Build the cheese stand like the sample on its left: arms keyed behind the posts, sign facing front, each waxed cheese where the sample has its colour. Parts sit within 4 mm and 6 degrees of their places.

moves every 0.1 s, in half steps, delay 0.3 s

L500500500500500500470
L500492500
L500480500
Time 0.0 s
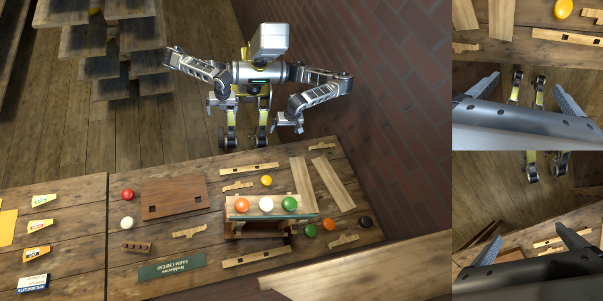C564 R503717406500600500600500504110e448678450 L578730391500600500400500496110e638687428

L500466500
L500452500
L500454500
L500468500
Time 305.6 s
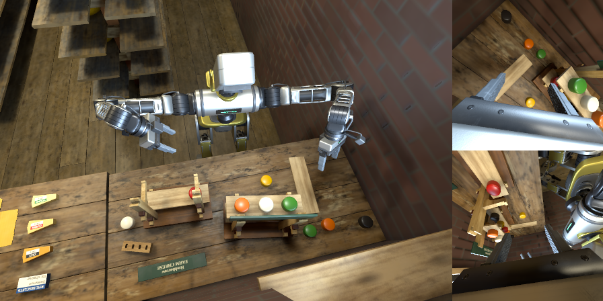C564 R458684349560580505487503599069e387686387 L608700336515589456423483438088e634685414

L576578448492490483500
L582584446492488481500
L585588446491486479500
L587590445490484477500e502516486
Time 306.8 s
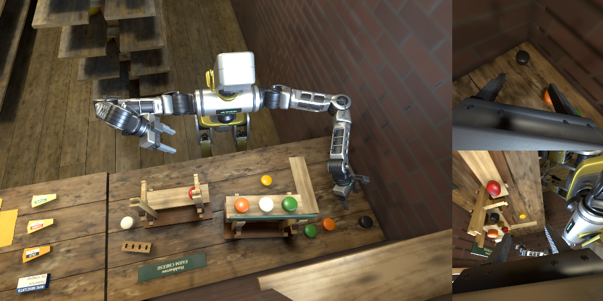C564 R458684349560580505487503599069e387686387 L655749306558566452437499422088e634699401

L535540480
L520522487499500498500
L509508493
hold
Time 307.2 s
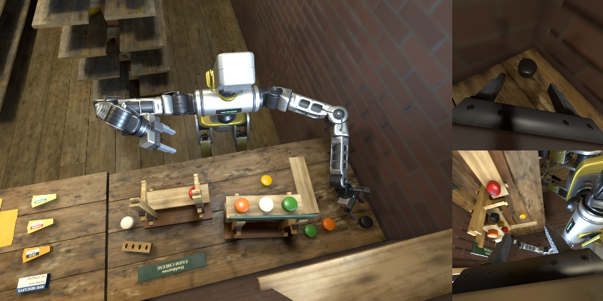C564 R458684349560580505487503599069e387686387 L668764300564560453441500419088e631705392

hold
hold
L508508494
L519518485
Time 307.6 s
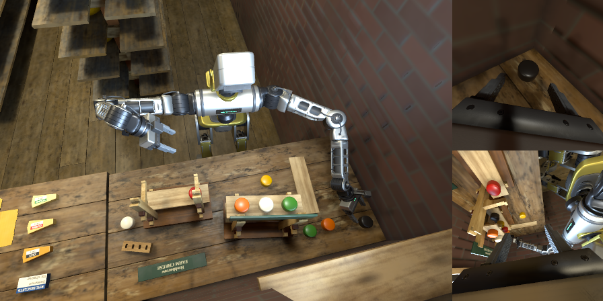C564 R458684349560580505487503599069e387686387 L670765298565560453441500419088e630706391

L532530475
L541536468
L541538468
L535534473
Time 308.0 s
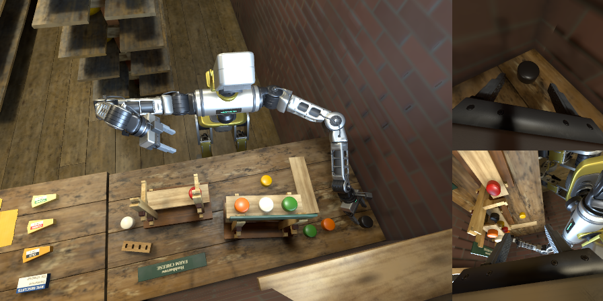C564 R458684349560580505487503599069e387686387 L674769295565560453441500419088e628708387

L525522483
L515512490
L506506495
hold
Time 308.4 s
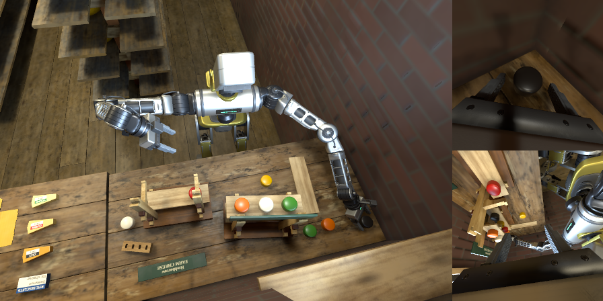C564 R458684349560580505487503599069e387686387 L681776290565560453441500419088e621716378

hold
hold
hold
L500498500500500500463
hold
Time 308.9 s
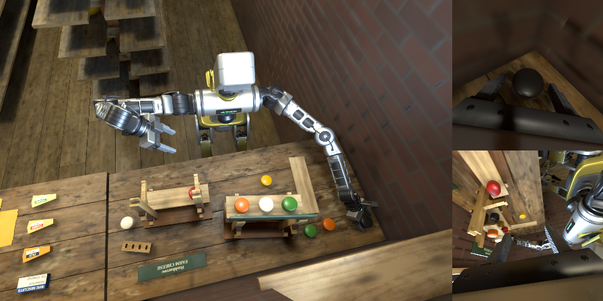C564 R458684349560580505487503599069e387686387 L682777289565560453441500419088e620717377

L500500500
hold
hold
hold
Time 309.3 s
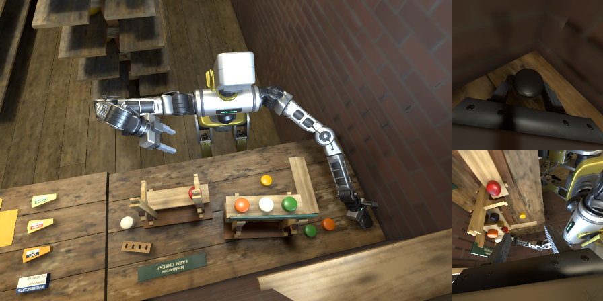C564 R458684349560580505487503599069e387686387 L682776289565560453441500419057e620717377

L500486500
L498466501
L494430502
Re500502500 L487404505e527438532
L469388512e529428546
L454386519e527432550
L437390524
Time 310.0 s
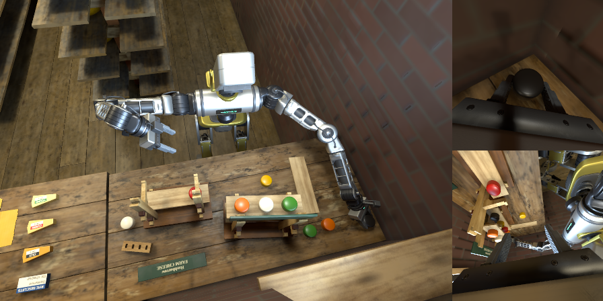C564 R458684349560580505487503599069e387686387 L681766289565560452441500419057e624709381

L424398529
L412404531
L408410531
L402418534e503466526
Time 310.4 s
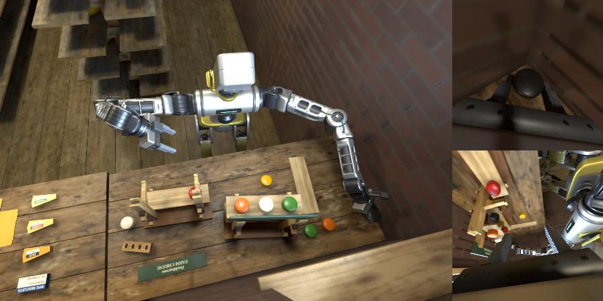C564 R458684349560580505487503599069e387686387 L670743294565560452441500420057e629697392

L397426534e497464515
L394432537e493466508
L390436538e490468500
L387442537e485464494
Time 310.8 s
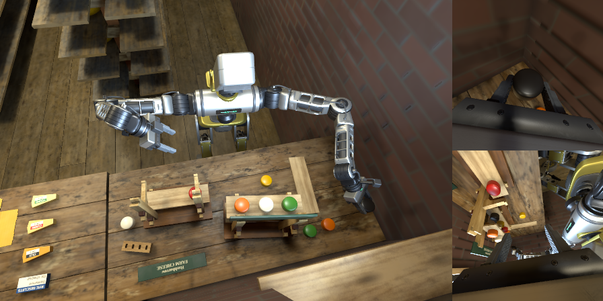C564 R458684349560580505487503599069e387686387 L650724301565560452441500420057e630690398

L383446536500502503500e480462488
L380452535499510508500e482466494
L376458533497520512500e487472500
L375464532501534512500e491476505
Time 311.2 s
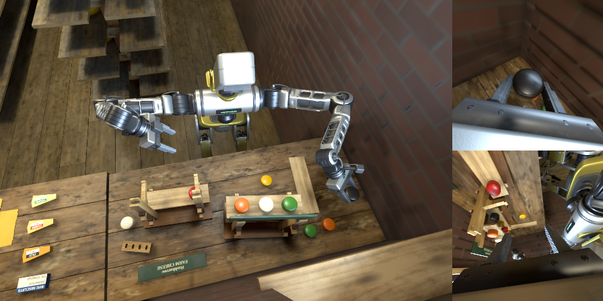C564 R458684349560580505487503599069e387686387 L624710310564560452440499420057e628682397

L377470530506544508500e491478505
L378476529510554503500e492482506
L377478528510560497500e492484503
L377482528508566491500e490484500
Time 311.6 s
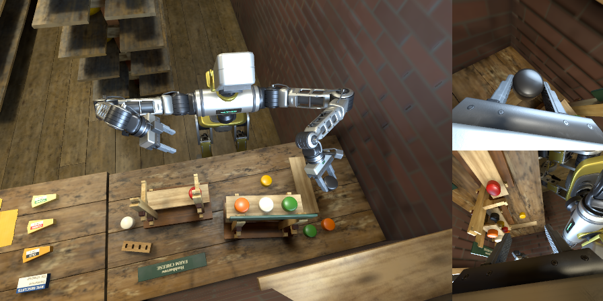C564 R458684349560580505487503599069e387686387 L602702317550564441427495432057e626677398

L375488529504568489500e490486497
L375492529501566489500e489486493
L374496527498566491500e486490485
L371502527494562492500e484490480
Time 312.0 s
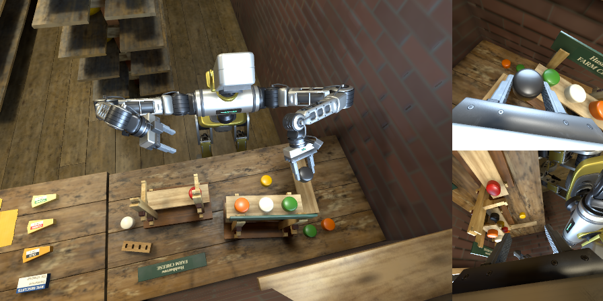C564 R458684349560580505487503599069e387686387 L577698323524566429405502469057e624674399

L370508528492556496500e478486472
L373516529491544505500e469484463
L379524526493532513500e464484457
L398530522495520514500
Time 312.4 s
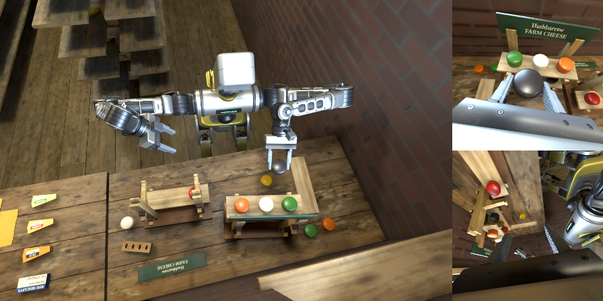C564 R458684349560580505487503599069e387686387 L551698330495563422401509513057e620671395

L421530516497510510500
L447524511
L468518505
L486510501
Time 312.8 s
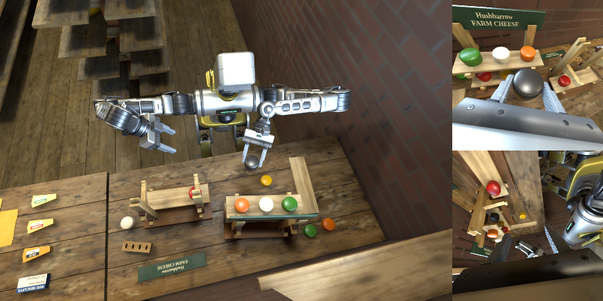C564 R458684349560580505487503599069e387686387 L526703335475558422406504533057e611667386

hold
hold
hold
B500500496
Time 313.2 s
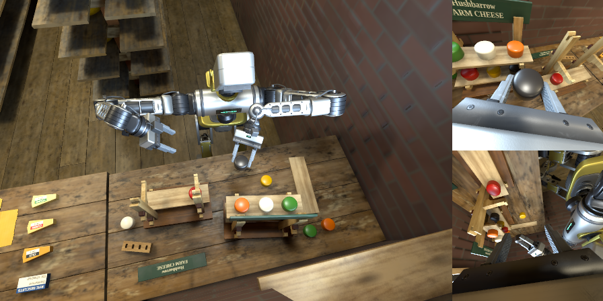C564 R458684349560580505487503599069e387686387 L522706336475557422406503533057e607666383

B500500485
B500500468
R498500501 B500500452
B500500441
R498500501 L498498501 B500500433
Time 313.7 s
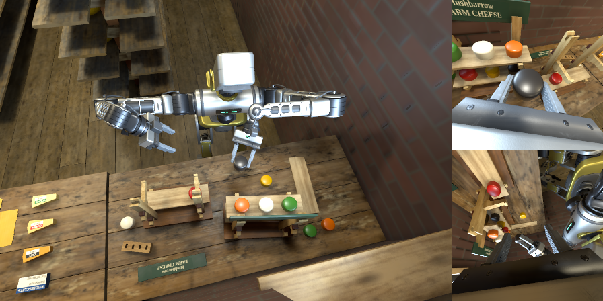C564 R456684350560580504490503599069e385686392 L519706336472557423407503536057e605666378

R498500501 L498498501 B500500430
L498500501500502500500 B500500431
B500500437
B500500447
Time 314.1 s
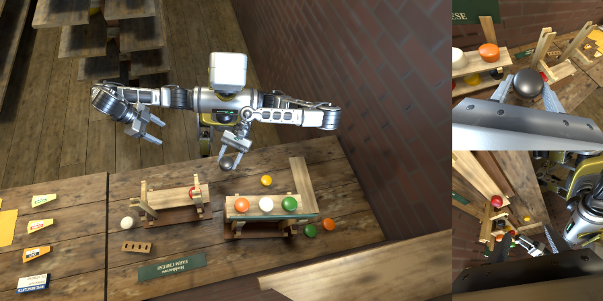C564 R442684361560580493508503600069e380686416 L502706335459558429415503552057e593666361

B500500460
R502500499 B500500476
hold
L504498499
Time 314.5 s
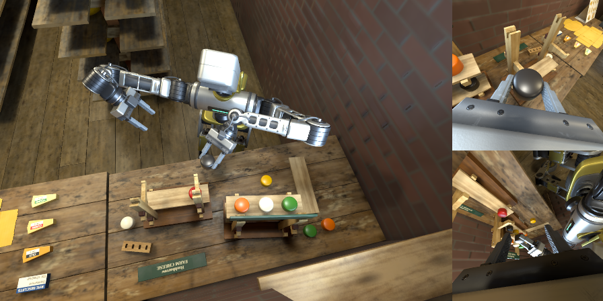C564 R431684374558580482525503597069e379687437 L485706338447558438426503567057e581666348

R502500499
L500500500
L498500501500498500500
hold
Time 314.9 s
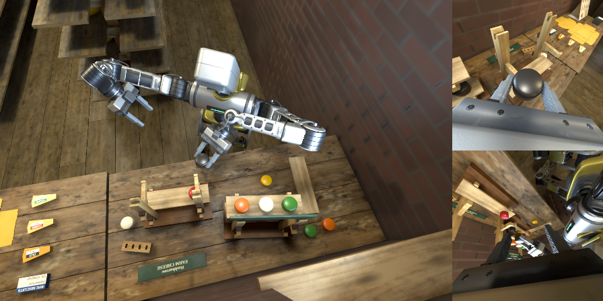C564 R429684375557580481528503596069e380686438 L483706338445558440427503569057e580666347

hold
L500496510
L497498522
L482516539
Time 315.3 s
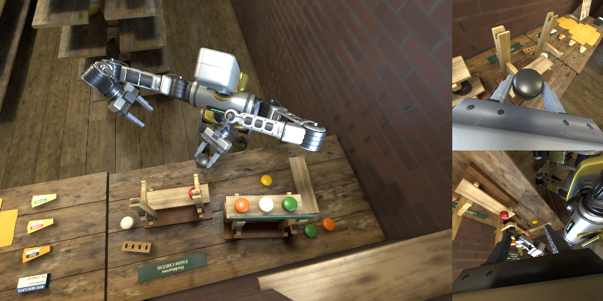C564 R429684375557580481528503596069e380686438 L483706338446558439427503568057e580666347

L461542548
L438570541
L421586526e367504482
L410590502e371524481
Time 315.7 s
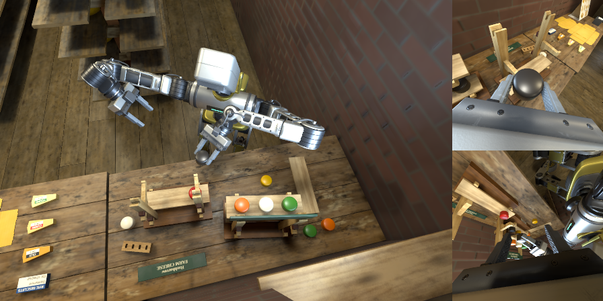C564 R430684375557580481528503596069e380686438 L480708344446558439427503568057e571663346

L406584477e388544481
L406576454e412554482
L408568435e432556485
L412556419498500501500e446556486
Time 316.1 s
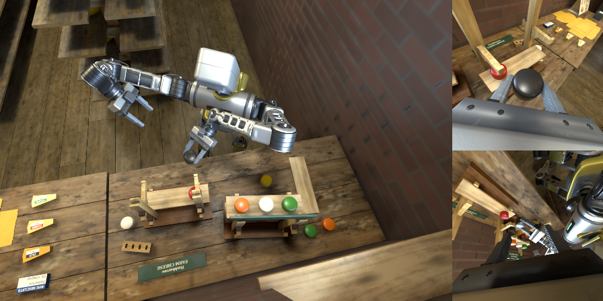C564 R429684376557580481528503596069e380686438 L463726348446558439427503568057e545667342

L416546408e455554487
L422538404e460552491
L429530403e465548494
L443520410e472536499
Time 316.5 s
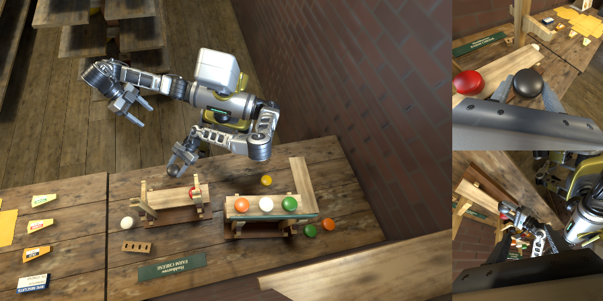C564 R429684375557580481528503596069e380686438 L444739334446557439427503568057e532679340

L456512425
L472506448
L484502467
L494500482
